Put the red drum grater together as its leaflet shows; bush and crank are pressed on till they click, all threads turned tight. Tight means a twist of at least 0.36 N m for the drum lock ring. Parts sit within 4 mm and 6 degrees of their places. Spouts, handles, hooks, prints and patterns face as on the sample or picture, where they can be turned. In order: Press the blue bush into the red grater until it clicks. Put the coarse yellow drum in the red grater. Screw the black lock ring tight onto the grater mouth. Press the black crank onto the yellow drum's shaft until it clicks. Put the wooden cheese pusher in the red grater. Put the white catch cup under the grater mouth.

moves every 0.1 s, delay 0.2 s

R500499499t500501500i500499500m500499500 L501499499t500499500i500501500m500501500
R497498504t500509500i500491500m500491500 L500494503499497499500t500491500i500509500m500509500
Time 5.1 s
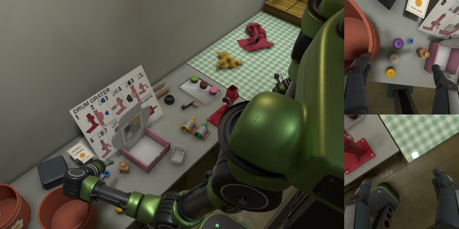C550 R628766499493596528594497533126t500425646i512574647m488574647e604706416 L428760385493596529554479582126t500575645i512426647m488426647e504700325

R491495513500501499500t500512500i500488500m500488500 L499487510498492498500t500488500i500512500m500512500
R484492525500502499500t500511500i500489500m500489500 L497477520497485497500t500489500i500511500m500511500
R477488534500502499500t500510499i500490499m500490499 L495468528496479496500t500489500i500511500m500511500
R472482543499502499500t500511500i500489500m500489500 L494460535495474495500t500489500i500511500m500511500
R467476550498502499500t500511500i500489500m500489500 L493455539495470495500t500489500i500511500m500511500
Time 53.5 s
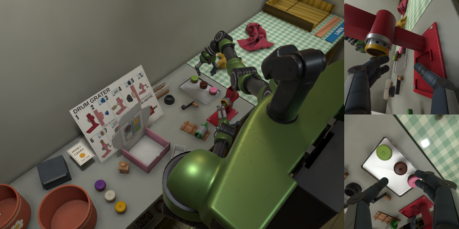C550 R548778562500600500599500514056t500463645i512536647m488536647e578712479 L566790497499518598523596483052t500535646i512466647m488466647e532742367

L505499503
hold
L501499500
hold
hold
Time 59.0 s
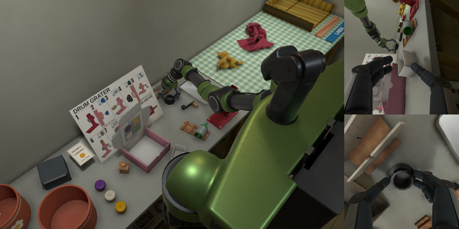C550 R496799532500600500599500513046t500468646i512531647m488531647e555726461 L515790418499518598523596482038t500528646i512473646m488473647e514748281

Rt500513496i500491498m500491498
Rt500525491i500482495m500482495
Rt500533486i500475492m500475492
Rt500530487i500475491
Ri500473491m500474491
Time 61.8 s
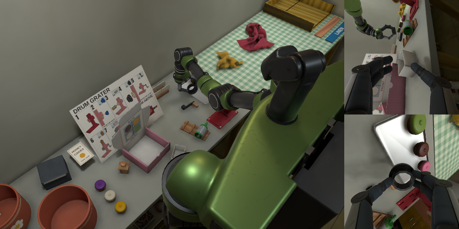C550 R526785538546588513578453542039t500473644i512529646m488529646e555724463 L515790418499518598523596482038t500528646i512473646m488473647e514748281

R501474499e500475500 L500475499e501476500
R501467498e500472500 L501468499e501473500
R501467498e500472500 L501468499e500473500
R500470498e499472501 L501470499e500473500
R500473499e499472501 L500473499e501474501
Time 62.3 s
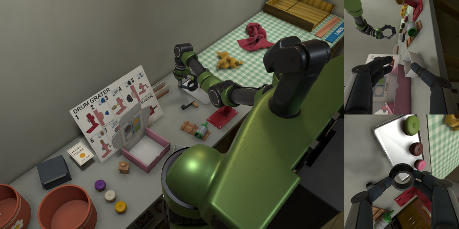C550 R526775538546588513578453542039t500473644i512529646m488529646e555715462 L515781418499518598523596483038t500528646i512473646m488473647e514739280

R500474499e499472501 L500474499e501474501
R500473499e499472501 L500474499e501474501
R501473499e499472501 L501474499e500474501
R501478499e499472501 L501479499e500474501
R501486499e499480501 L501487499e501482502
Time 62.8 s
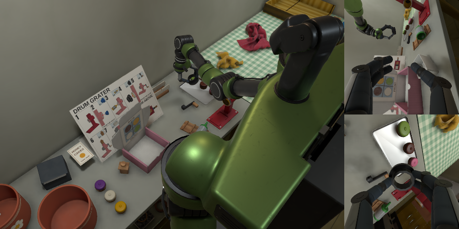C550 R526765538546588513578453542039t500473644i512529646m488529646e555706462 L515770418499518598523596482038t500528646i512473646m488473647e514730280

hold
L500498499
hold
hold
hold
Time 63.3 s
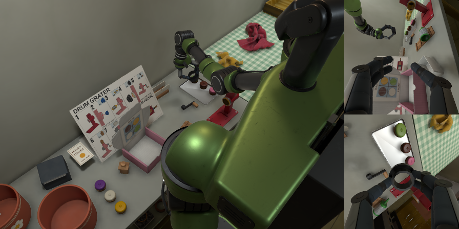C550 R526760538546588513578453542039t500473644i512529646m488529646e555699463 L515765418499518598523596482038t500528646i512473646m488473647e514723281

R504500492502496495500
R507503485503492489500
R511506476505488483500
R514507472506486479500
R517509467507483475500t500527490i500473490m500473490
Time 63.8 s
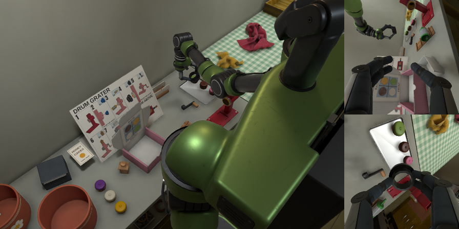C550 R528761535554582519569444546039t500473644i512529646m488529646e554703458 L515765418499518598523596482038t500528646i512473646m488473647e514723281

R520511463508481472500
R522512460509480470500
R523512458509479469500
R524511458509479468500
R526511458508479468500
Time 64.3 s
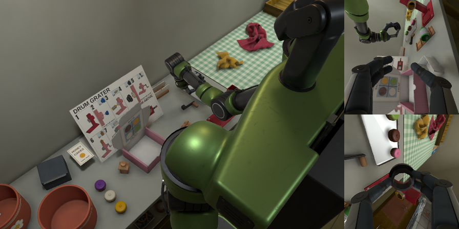C550 R536764522571557542533421551039t500472644i512528646m488528646e556714443 L515765418499518598523596482038t500528646i512473646m488473647e514723281

R528510458507480468500
R530509459505482469500
R532508463501486470500
R533508469498491472500
R532510476496495477500
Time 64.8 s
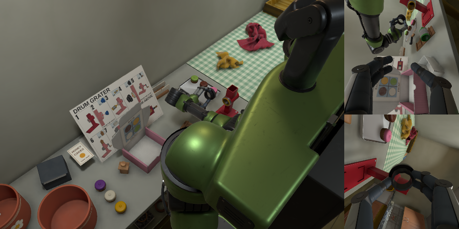C550 R549768504571514570474414544039t500472644i512528646m488528646e568728417 L515765418499518598523596483038t500528646i512473646m488473647e514723281

R529513483495498482500
R524515488496499489500
R519515492498500494500
R512510495
R507505497500501500500
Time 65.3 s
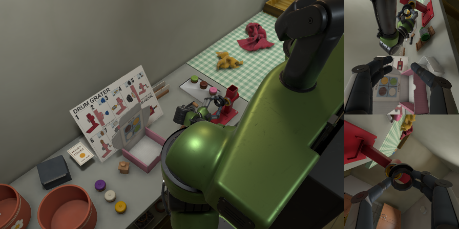C550 R560774497569500573451426546039t500472644i512528646m488528646e574730412 L515765418499518598523596482038t500528646i512473646m488473647e514723281

hold
hold
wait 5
R504503500
R508506501
R512506504
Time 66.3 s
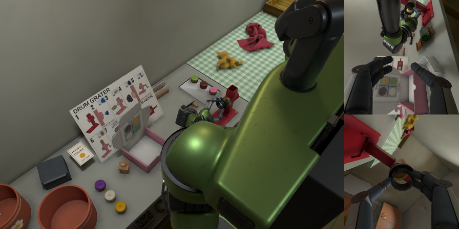C550 R562775496569500572452426547039t500472644i512528646m488528646e575730412 L515765418499518598523596482038t500528646i512473646m488473647e514723281

R513503508
R511500509
R509499507
R505499504
hold
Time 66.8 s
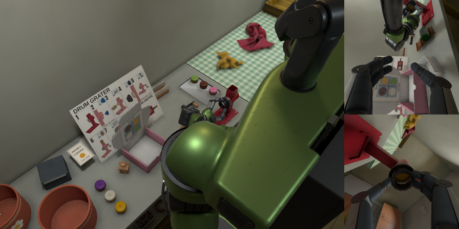C550 R566777499569500572452426547039t500472644i512528646m488528646e576730412 L515765418499518598523596482038t500528646i512473646m488473647e514723281

hold
hold
R501498500505500505500t500528490i500477492m500477492
R500498500511500511500t500524493i500479494m500480494
R500497500524500524500t500522494i500481495m500482495
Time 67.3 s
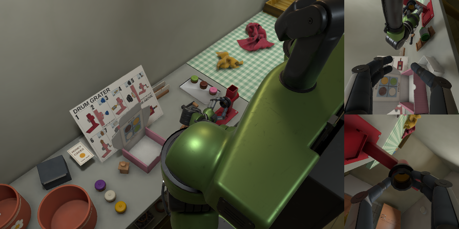C550 R567777500569500572452426546039t500472645i512527645m488527645e576730412 L515765418499518598523596483038t500528646i512473646m488473647e514723281

R501498500535500535500t500520494i500483495m500483495
R501498500542500543500t500520495i500485496m500485496
R501498500545500546500t500518495i500486496m500487496
R501498500546499547500t500517496i500487497m500487497
R501498500547499547500i500488497m500488497
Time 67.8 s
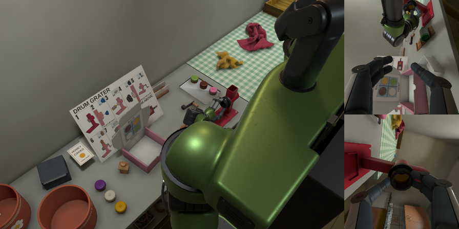C550 R566777500570500572490401510039t500470645i512527646m488527646e585731403 L515765418499518598523596482038t500528646i512473646m488473647e514723281

R501498500546499546500t500517496
R501498500543499544500t500514497i500491498m500491498
R501499500531499531500t500505499i500497499m500497499
Rt500499500i500501500m500501500
R500499499t500498500i500502500m500502500
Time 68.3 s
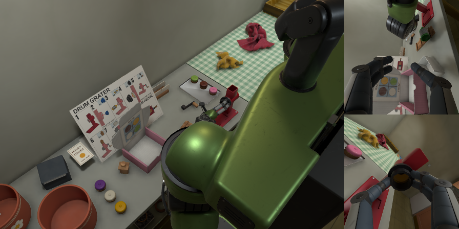C550 R567777500570500572551430451040t500469646i512527646m488527646e594731395 L515765418499518598523596482038t500528646i512473646m488473647e514723281

R499499498500500499500t500497500i500503500m500503500
R498499497487500486500
R499499498473500472500
R499499499461500461500
R500500499456500456500
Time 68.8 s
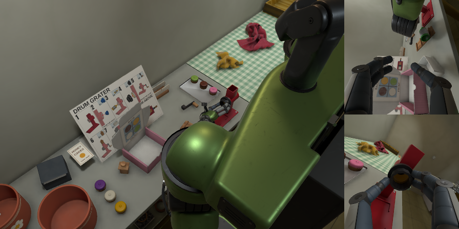C550 R566776499570499572554435447047t500466646i512530646m488530646e594731395 L515765418499518598523596482038t500528646i512473646m488473647e514723281

R499500499454500454500t500501500
R500500500453500453500
R499500500453500454500
R500500500455501455500t500503500i500499501m500499501
R501499500466501467500t500505500i500497501m500496501
